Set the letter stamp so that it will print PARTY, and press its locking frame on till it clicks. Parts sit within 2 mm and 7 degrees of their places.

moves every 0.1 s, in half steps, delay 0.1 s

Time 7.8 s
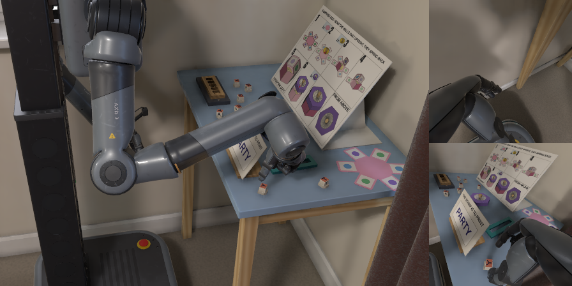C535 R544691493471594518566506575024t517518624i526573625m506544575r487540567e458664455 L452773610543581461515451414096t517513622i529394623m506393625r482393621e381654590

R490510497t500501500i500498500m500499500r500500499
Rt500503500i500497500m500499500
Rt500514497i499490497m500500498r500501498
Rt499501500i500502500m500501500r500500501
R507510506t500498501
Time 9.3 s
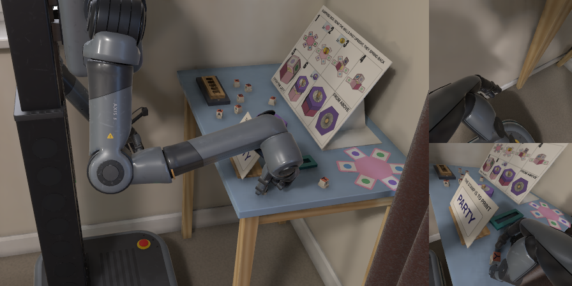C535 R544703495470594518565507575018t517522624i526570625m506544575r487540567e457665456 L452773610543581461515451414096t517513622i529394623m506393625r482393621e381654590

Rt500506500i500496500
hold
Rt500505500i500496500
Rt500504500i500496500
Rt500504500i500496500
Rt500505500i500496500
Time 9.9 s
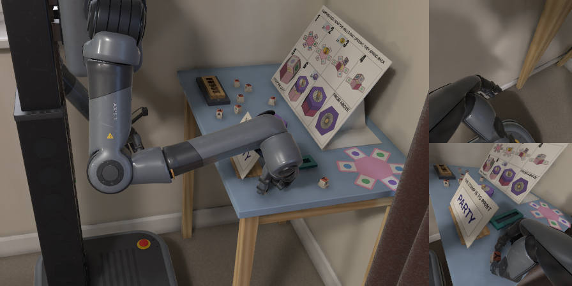C535 R544703495470594518565506575009t517529624i525565625m506544575r487540567e456665456 L452773610543581461515451414096t517513622i529394623m506393625r482393621e381654590

Rt500505500i500496500
Rt500502499i500498499
Rt501505498i500494498m500499498r500501498
Rt501509497i499491497m500500497r500500497
R500486500t501510497i499491497m500500497r500500497
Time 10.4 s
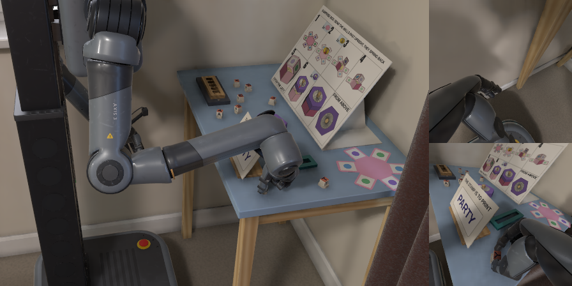C535 R544703495470594518565506575005t517532624i525562625m506544575r487540567e456665456 L452773610543581461515451414096t517513622i529394623m506393625r482393621e381654590

R502466501i499491497m500500497r500500497
R506450502500502500500m500500497r500500497
R512444503500508500500i499491497m500500497r500500497
R527440506498520499500m500500497r500500497
R543438510498532499500e526508518
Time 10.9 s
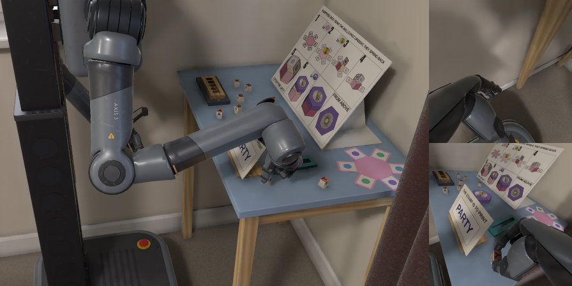C535 R545694496471594519567506574003t516533623i525561624m506544569r487540561e458665455 L452773610543581461515451414096t517513622i529394623m506393625r482393621e381654590

R554438513500538500500t503509498m500500497r500501497
R556440516500540500500
R550446514500536500500m500500497
R538458511500528500500m500501498r500501499
R521476506500518500500
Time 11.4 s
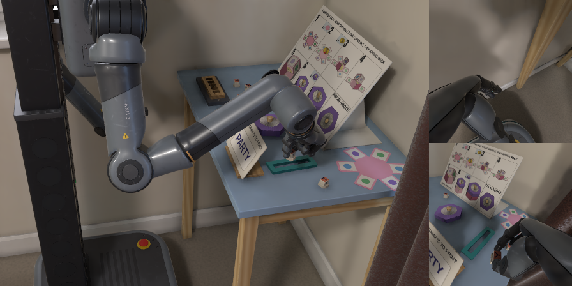C535 R559678499478594527587507548004t516533623i525561624m506544565r487541558e467666460 L452773610543581461515451414096t517513622i529394623m506393625r482393621e381654590

R508490502
hold
hold
hold
B500500506
B500500521
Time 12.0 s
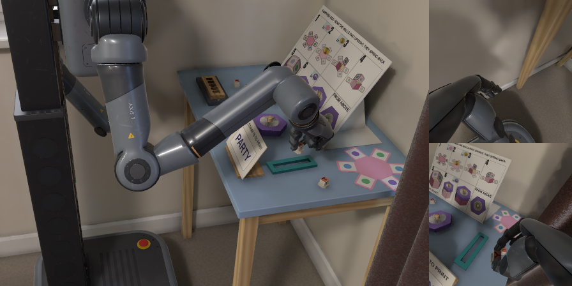C535 R562674500480594528591507541004t517533623i525561624m506545564r487542557e470666461 L452773610543581461515451414096t517513622i529394623m506393625r482393621e381654590

R499500502 B500500540
R501500504 L498500501 B500500556
B500500564
B500500564
B500500558
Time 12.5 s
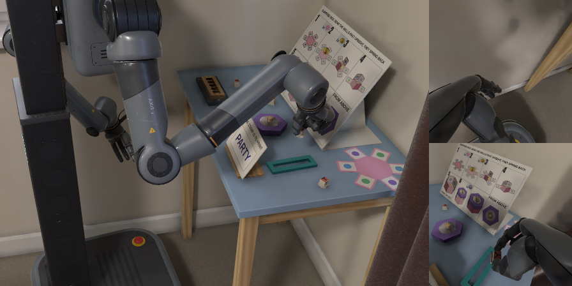C535 R566674521476594525584507554004t517533623i525561624m506545564r487542557e481666468 L441773613548581468528451418096t517513622i529394623m506393625r482393621e374654583

B500500547
B500500530
B500500512
R500500496 L503500499
hold
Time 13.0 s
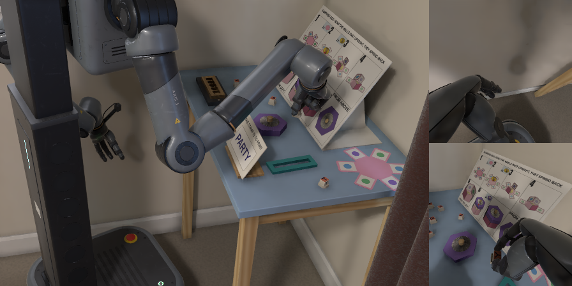C535 R566674542473594521575507566004t517533623i525561624m506545564r487542557e490666477 L429773614553581475540451423096t517513622i529394623m506393625r482393621e368654574

hold
hold
hold
R491506525498512499500
R481512555497528498500
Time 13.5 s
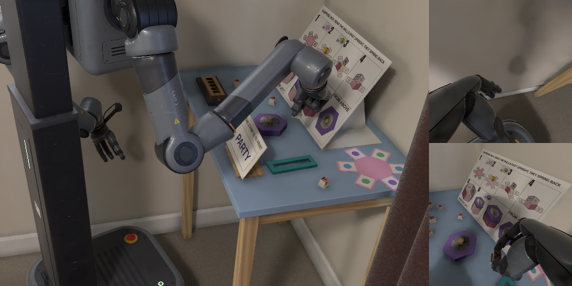C535 R567674541473594521575507566004t517533623i525561624m506545564r487542557e490666476 L430773614553581475540451423096t517513622i529394623m506393625r482393621e368654574

R474516578495538497500
R469518592496544495500
R468518598496548495500e473514549
R467520600498550496500e489510543
R467520600499550497500e511504535
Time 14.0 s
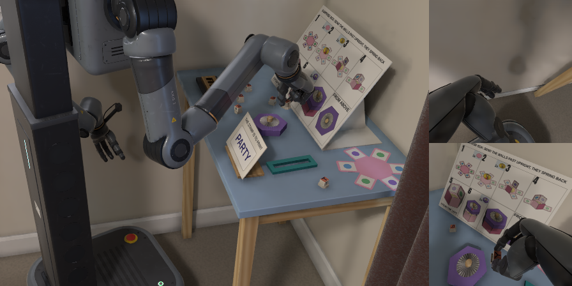C535 R560679561483595526593506536004t517533623i525561624m506545564r487542557e483670487 L430773614552581475540451423096t517513622i529394623m506393625r482393621e368654574

R468520598502550497500e531500534
R469524592504546498500e538496537
R473530583503542499500e535494542
R478536564503532499500e535492534
R483542549504524500500e532492521
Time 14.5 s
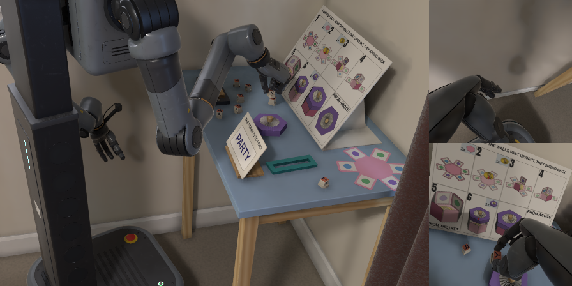C535 R553685587498595531600505493004t517533623i525561624m506545564r487542557e490670497 L430773614552581475540451423096t517513622i529394623m506393625r482393621e368654574

R489548536503520502500e516496520
R490548530503516502500e511496519
R490546527502512501500e515494514
R491540521503510499500e509496513
R497522512503506499500e502498508
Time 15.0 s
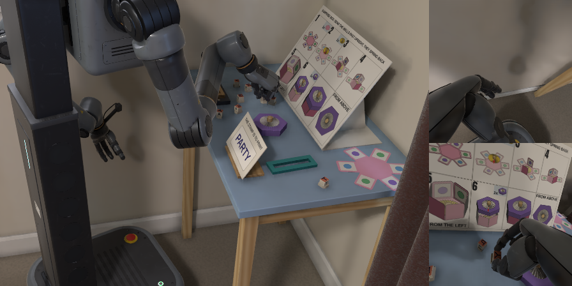C535 R550696597502594534597506476004t517533623i525561624m506545564r487542557e496668502 L430773614552581475540451423096t517513622i529394623m506393625r482393621e368654574

R498508503
hold
hold
hold
R501504498
R501508498
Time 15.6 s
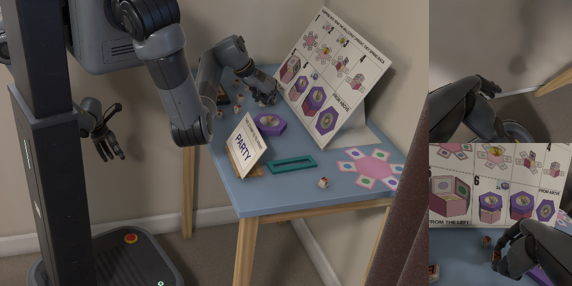C535 R549700599504594535596506473004t517533623i525561624m506545564r487542557e496668503 L430773614553581475540451423096t517513622i529394623m506393625r482393621e368654574

R501510498
R500510500
R500508500
R500506500
R500506500
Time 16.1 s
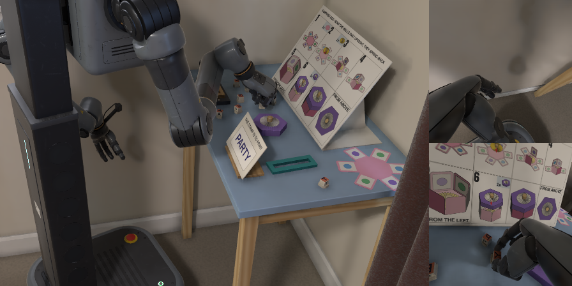C535 R549703599504594535596506473004t517533623i525561624m506545564r487542557e496668503 L430773614553581475540451423096t517513622i529394623m506393625r482393621e368654574

R500508500
R500500500
hold
hold
hold
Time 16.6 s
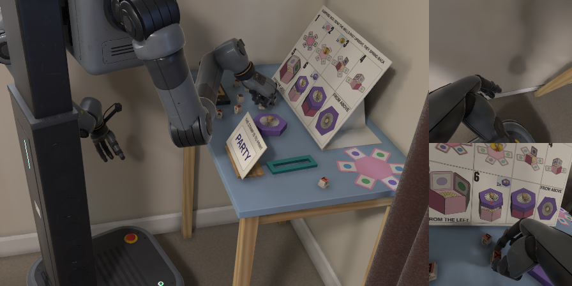C535 R549703599504594535596506473004t517533623i525561624m506545564r487542557e495668503 L430773614552581475540451423096t517513622i529394623m506393625r482393621e368654574

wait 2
Rt502508498i499492498
R500502500t501503499i500497499
Rt500499500i500501500
R500500500t500499500i500501500
Rt500498500i500502500
R500498500t500498500i500502500
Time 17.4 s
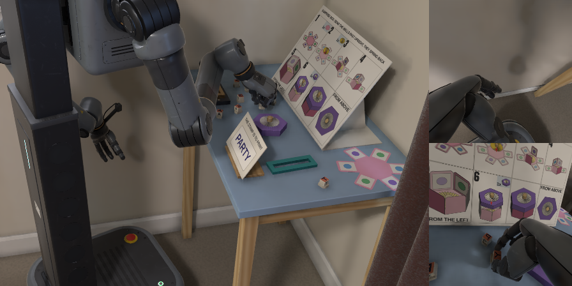C535 R549703599504594535596506473006t516531624i525563625m506545564r487542557e495668503 L430773614553581475540451423096t517513622i529394623m506393625r482393621e368654574

R500494500t500494500i500505500m500500501r500500501
R500488500t500493500i500505500m500499505r500499505
R500472500498498499500m500500506r500498506
R500456500496490500500m500500506r500498506
R503462499494470498500m500500505r500499505
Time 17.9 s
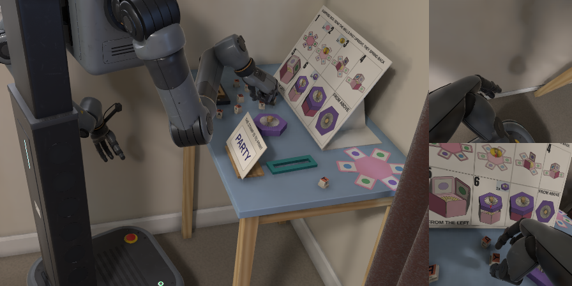C535 R549698599503594534596506474016t516524624i525569625m506544569r487540562e496668503 L430773614553581475540451423096t517513622i529394623m506393625r482393621e368654574

R504480498492450495500m500499505
R502492497492440495500e543482452
R502494497492438497500
R502496497494438498500
R502498497494436501500
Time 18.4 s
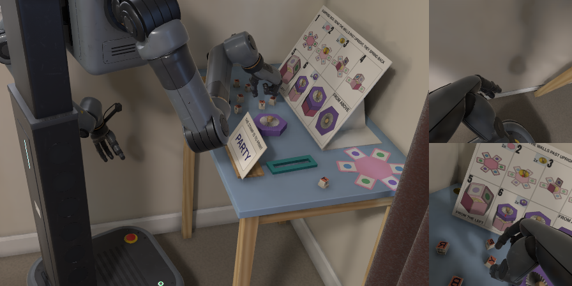C535 R549694598493597525598502522016t516523623i526569625m506544575r487540566e504665495 L430773614552581475540451423096t517513622i529394623m506393625r482393621e368654574

R504498498496438502500
R504498498500438504500e552462467
R501500498500438507500r500500501
R501498498502438508500
R503498499503438509500
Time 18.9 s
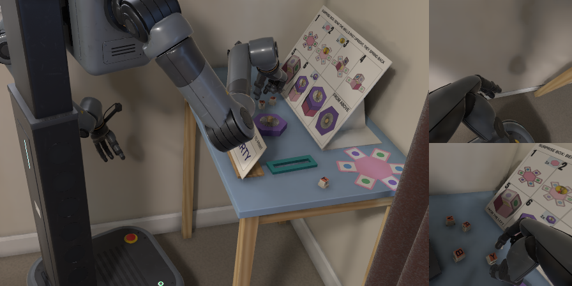C535 R549694597479597514569505572016t516523623i526569625m506544575r487540567e517656485 L430773614553581475540451423096t517513622i529394623m506393625r482393621e368654574

R503498499502440511500
R503498499504448512500
R501498498505460510500
R500500500503478507500
hold
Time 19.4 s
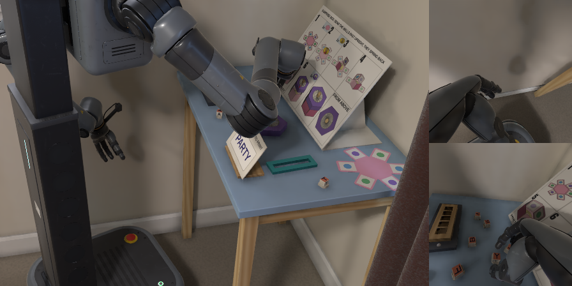C535 R549694596468594504529506595016t516523623i526569625m506544575r487540567e528646486 L430773614552581475540451423096t517513622i529394623m506393625r482393621e368654574

hold
R505512510500500500500
R509524520
R509530520
R504528512
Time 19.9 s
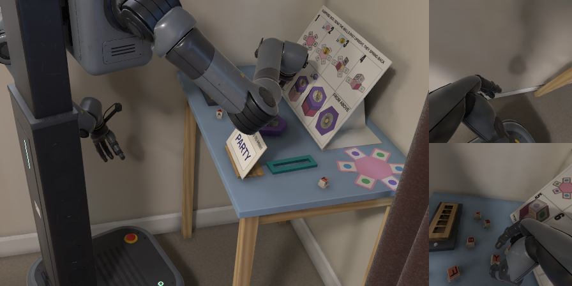C535 R550697599467594503528506596016t516523623i526569625m506544575r487540567e529646489 L430773614552581475540451423096t517513622i529394623m506393625r482393621e368654574

R501524506
R500522500
R500514500
hold
hold
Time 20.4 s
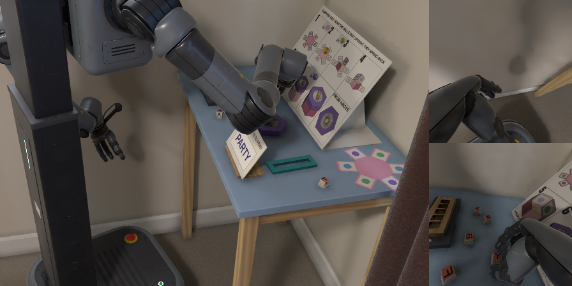C535 R550703600467594503528506596016t516523623i526569625m506544575r487540567e528647492 L430773614552581475540451423096t517513622i529394623m506393625r482393621e368654574

hold
Rt501505500i500496500
hold
Rt500505500i499496500
R500500500500498500500t500504500i500496500
Rt500504500i500496500
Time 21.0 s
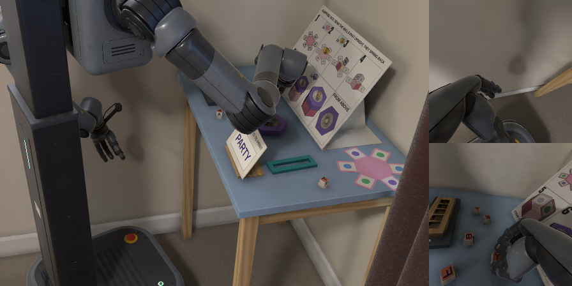C535 R550703600467594503528506596009t517529623i525565625m506544575r487540567e528647492 L430773614552581475540451423096t517513622i529394623m506393625r482393621e368654574

R500500500500500500500t500504500i500496500
Rt500504500i500496500
Rt500502500
R500488500t500503499i500497499r500500499
R499466502t501507498i500493498m500500497r500500497
R488450507499510497500t501510497i499491497
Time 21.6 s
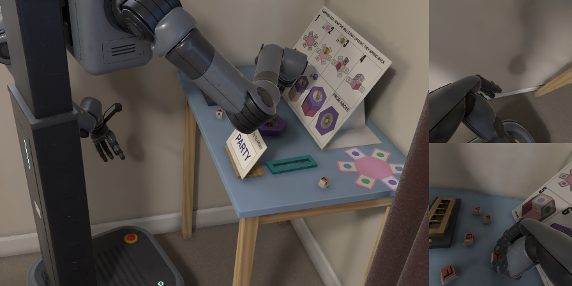C535 R550702600467594503527506596004t517532624i525561625m506544575r487540567e528647492 L430773614552581475540451423096t517513622i529394623m506393625r482393621e368654574

R471444519499526494500m500500497r500500497
R453450529497540493500t502510497i499490496m500500497r500500497
R437462538495552492500m500500497r500500497
R431478544495558492500m500500497r500500497
R430490546500562493500i499490497m500500497r500500497
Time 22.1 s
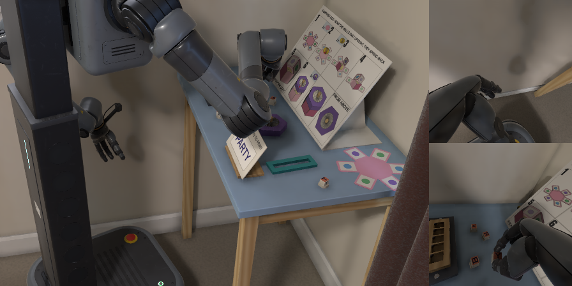C535 R541689606473596510553506585002t516533623i525560624m506544570r487540562e524651492 L430773614552581475540451423096t517513622i529394623m506393625r482393621e368654574

R430498546502562494500
R428500546502562497500m500500497r500501498
R428502546501560498500
R428504546503560499500e448516581
R432510542504558500500m500501498r500501499e461502575
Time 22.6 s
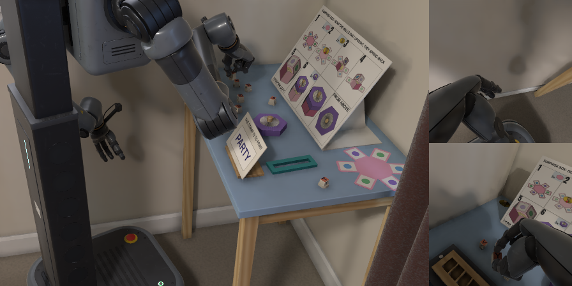C535 R525687617484596522588504547002t516534623i525560625m506544566r487541558e508663508 L430773614552581475540451423096t517513622i529394623m506393625r482393621e368654574

R440516538504552500500e456500569
R449524531505544503500e449504557
R458526525505534503500r500501499e461500546
R470522517503522502500e482496529
R488510507502510501500
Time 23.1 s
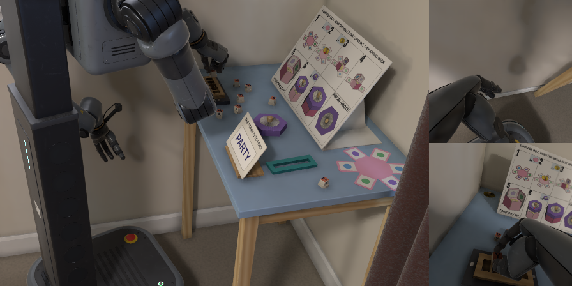C535 R509692628495595532600505499002t516534623i525560625m506545564r487542557e497663525 L430773614553581475540451423096t517513622i529394623m506393625r482393621e368654574

hold
hold
R500500500
R499502502500502500500
R498504506500508500500e500496512
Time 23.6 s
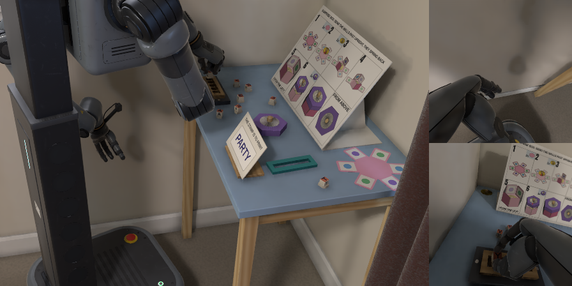C535 R507693629496594533600506495002t516534623i525560625m506545563r486543557e496663526 L430773614552581475540451423096t517513622i529394623m506393625r482393621e368654574

R499506509500510500500e503492518
R500506507500508500500e506492513
R501508503t504510497e511494505
R500508500e514494500
R501506498e514494500
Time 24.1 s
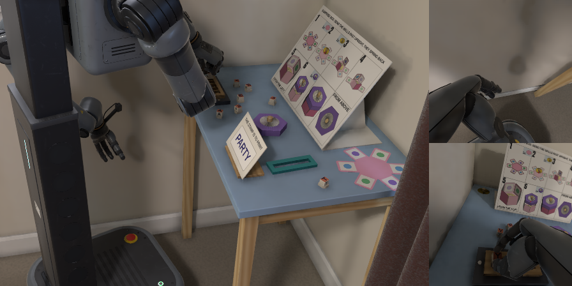C535 R507695631498594533599506488002t516534623i525560625m506545563r486543557e497661529 L430773614553581475540451423096t517513622i529394623m506393625r482393621e368654574

R501506498e514494500
R500508500e514494500
R500508500e510496499
R500508500
hold
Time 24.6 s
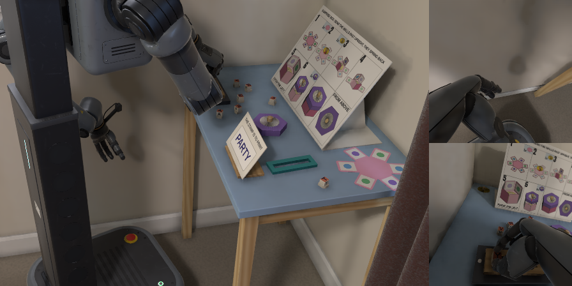C535 R507697631498594533599506489002t517533623i525560625m506545563r486543557e500660529 L430773614552581475540451423096t517513622i529394623m506393625r482393621e368654574

R500502500
hold
hold
Rt502508498i499491497
Rt501503499i500496499
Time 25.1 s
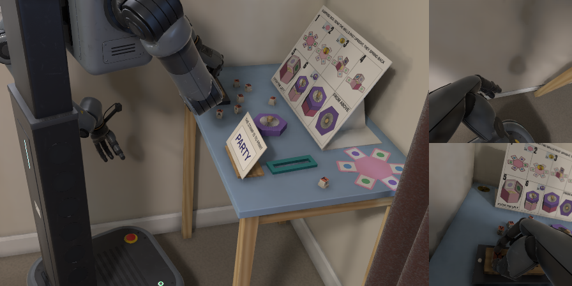C535 R507698631498594533599506489003t517533623i525560625m506545563r486543557e500660529 L430773614553581475540451423096t517513622i529394623m506393625r482393621e368654574

Rt500499500i500501500
Rt500499500
R500498500t500499500i500502500
R500496500t500498500i500502500
R500494500t500496500i500505500m500500501
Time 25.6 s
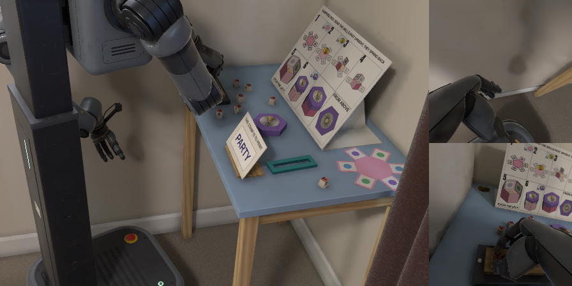C535 R507698631498594533599506489005t517531623i525562625m506545563r486543557e500660529 L430773614553581475540451423096t517513622i529394623m506393625r482393621e368654574

R500490500t500493500i500507500m500499505r500499505
R502474501m500500506
R508462498500498500500m500500506r500499505
R535464494499492502500m500500506r500499505
R564474489499484502500m500499505r500499505
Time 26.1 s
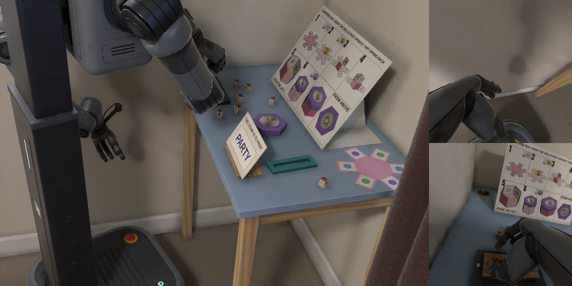C535 R508692631498594533599506489016t517524623i526569625m506544569r487541561e501660529 L430773614553581475540451423096t517513622i529394623m506393625r482393621e368654574

R582482486500480500500e555488462
R587490482502480501500e556486457
R584504485502480501500
R572518487502482501500
R551526490501488498500
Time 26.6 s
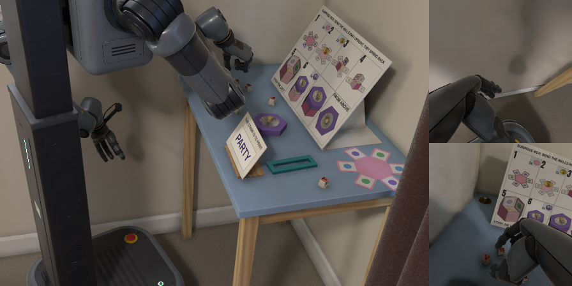C535 R530689627491594532599507508016t517524623i526569625m506543574r487540566e514657520 L430773614552581475540451423096t517513622i529394623m506393625r482393621e368654574

R533526493501492498500
R514516497
hold
R500500500
hold
R503502499
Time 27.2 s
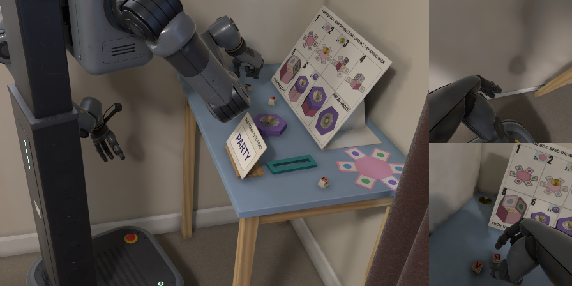C535 R536693626490594532599506513016t517524623i526569625m506543574r487540566e516656516 L430773614552581475540451423096t517513622i529394623m506393625r482393621e368654574

R511516498500498500500
R521528497
R521532497500498500500
R514530500
R507528500
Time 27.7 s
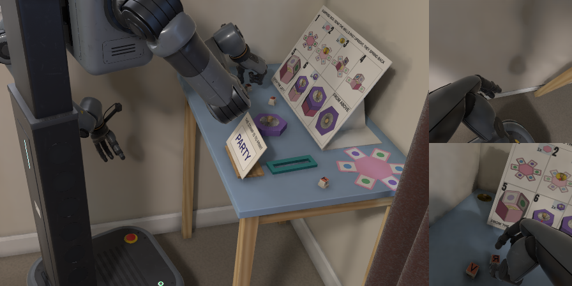C535 R540699625489594532599506515016t517524623i526569625m506543574r487540566e516656515 L430773614552581475540451423096t517513622i529394623m506393625r482393621e368654574

R503522499e501498498
R500512500
R500504500
hold
hold
Rt500504500i499494500
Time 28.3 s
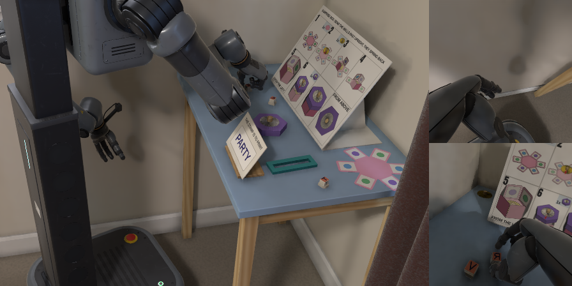C535 R541703625490594532599506515016t517524623i526569625m506543574r487540566e516656515 L430773614552581475540451423096t517513622i529394623m506393625r482393621e368654574

hold
Rt500504500i499494499
Rt500503500i499494499
Rt500503500
Rt500503500i500496500
